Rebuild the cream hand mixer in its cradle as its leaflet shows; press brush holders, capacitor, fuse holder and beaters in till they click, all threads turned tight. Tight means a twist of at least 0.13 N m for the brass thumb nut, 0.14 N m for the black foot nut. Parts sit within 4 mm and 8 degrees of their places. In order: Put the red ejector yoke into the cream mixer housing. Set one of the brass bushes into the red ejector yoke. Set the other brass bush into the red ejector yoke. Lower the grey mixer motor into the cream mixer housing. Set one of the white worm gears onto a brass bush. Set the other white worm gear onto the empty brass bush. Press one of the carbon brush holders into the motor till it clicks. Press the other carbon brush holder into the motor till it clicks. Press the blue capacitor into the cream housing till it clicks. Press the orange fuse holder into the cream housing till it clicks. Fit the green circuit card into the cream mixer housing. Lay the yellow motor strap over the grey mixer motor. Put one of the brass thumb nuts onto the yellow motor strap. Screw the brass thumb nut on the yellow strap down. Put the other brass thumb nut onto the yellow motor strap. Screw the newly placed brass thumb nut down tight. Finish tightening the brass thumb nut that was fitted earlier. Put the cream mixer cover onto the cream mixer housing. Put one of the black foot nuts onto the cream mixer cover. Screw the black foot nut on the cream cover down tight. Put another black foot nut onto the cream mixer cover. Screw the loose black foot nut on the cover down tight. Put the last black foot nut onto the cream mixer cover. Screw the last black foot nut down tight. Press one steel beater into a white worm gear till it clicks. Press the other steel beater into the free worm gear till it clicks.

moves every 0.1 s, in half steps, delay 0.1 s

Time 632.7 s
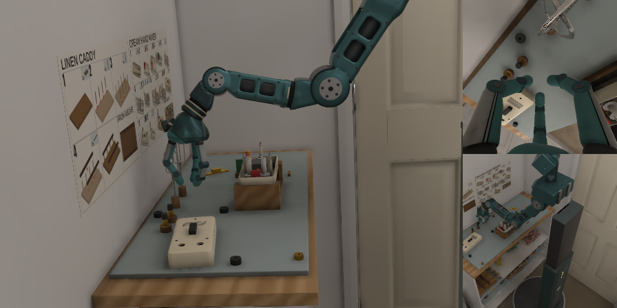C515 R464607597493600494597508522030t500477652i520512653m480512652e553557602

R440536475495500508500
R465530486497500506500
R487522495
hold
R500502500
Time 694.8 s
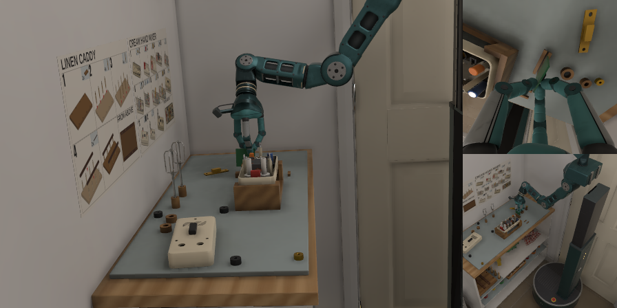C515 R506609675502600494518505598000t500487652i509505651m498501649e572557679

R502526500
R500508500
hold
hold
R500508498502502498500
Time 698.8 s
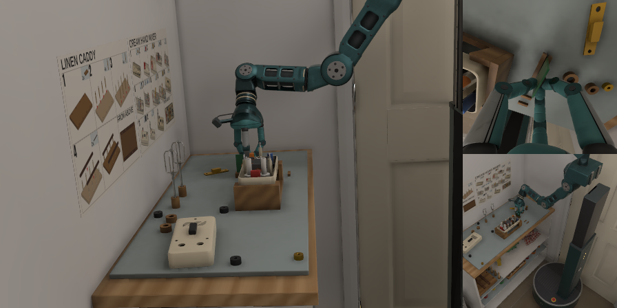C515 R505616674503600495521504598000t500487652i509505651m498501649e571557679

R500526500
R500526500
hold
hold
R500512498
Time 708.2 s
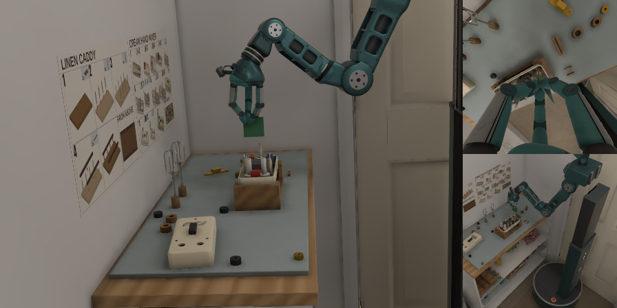C515 R505582650493600501592507539000t500493651i509505653m494503652e580562664

R506516481
R500512496
hold
hold
hold
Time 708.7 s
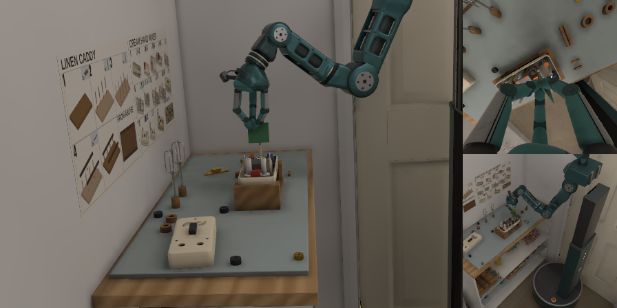C515 R507585644493600501592506539000t500493651i509505653m494503652e583563661

R500500498508500497500
R498502498515502496500
R498502498510502497500
hold
hold
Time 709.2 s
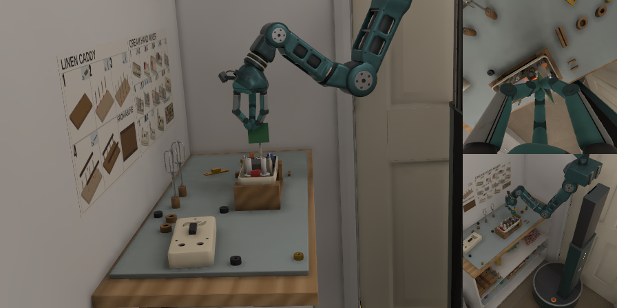C515 R507585644495600507592502539000t500493651i509505653m494503652e581562660

hold
R502518500
R500538500
R500546500
R500544500
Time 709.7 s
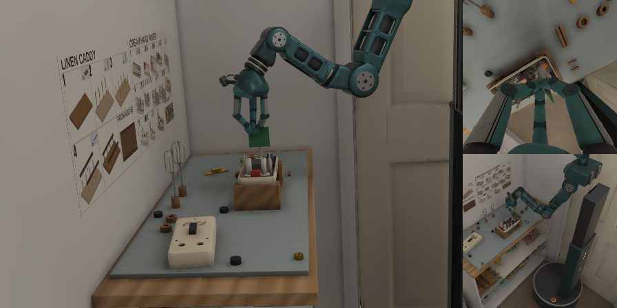C515 R507589644495600508592501539000t500493651i509505653m494503652e583563660

R500534500
R500522500
hold
hold
R500500500
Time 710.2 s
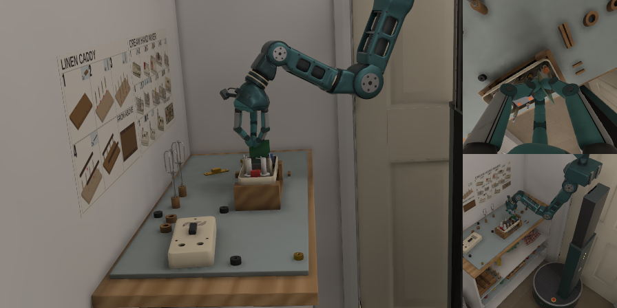C515 R507597644495600508592501539000t500493651i509505653m494503652e586564661

hold
R500500500500502500500
R500502500
R500504500
hold
R500504500
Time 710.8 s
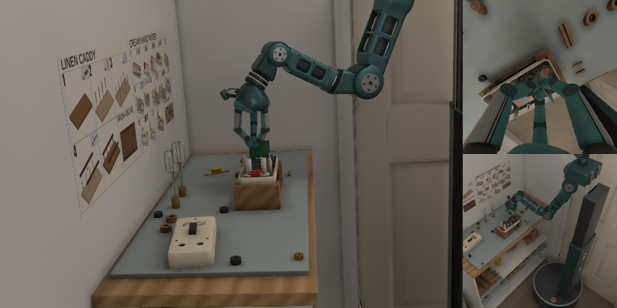C515 R507597644495600508593502538000t500493651i509505653m494503652e586564661

R500508500
R500512500
R500508500500500502500
hold
hold
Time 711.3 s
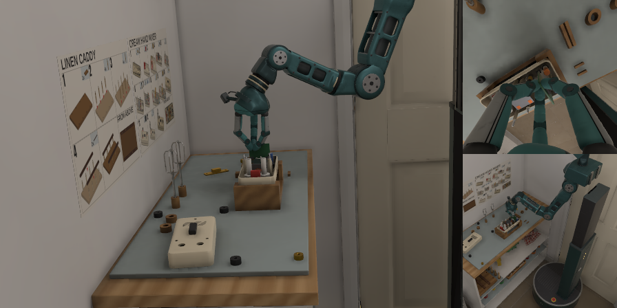C515 R507599644495600508593502538000t500493651i509505653m494503652e587565661

hold
hold
R500508500
R500518500
R500520502
R500516502
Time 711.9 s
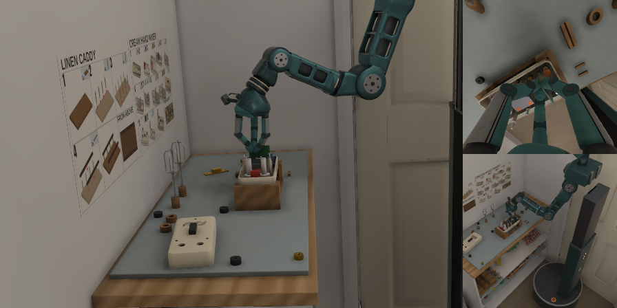C515 R507601644494600507593502538000t500493651i509505653m494503652e588565661

R500510500
hold
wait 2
Rt500511493i480488486m515491489
R500502500t500498498i494496494m502499496
Rt500484500i509505498m487508500
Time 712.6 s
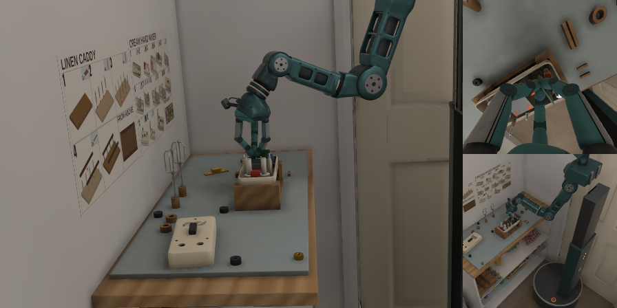C515 R507603644495600507593502538000t500493651i509505653m494503652e588565661

R500498500t500479501i515509499m482511501
R500494500t500479502i517510500m480512502
R500492500t500490501m488507501
R500488500t500498501i506504501m496503501
R500484500t500501500i500500501
